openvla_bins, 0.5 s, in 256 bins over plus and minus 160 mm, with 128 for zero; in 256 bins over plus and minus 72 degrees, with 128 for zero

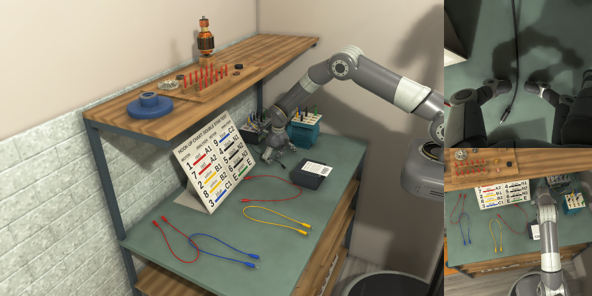R 261 56 1700, 0 79 61, 74 -41 54, 21, tips 0 -23 157, 30 124 158, 0 21 160, -30 124 157. Base. Camera 910, -6 -87 -49

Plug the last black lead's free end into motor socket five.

126 94 109 128 128 128 35 128 128 128 128 128 128 128 128 128 128 127 130 128 128 128
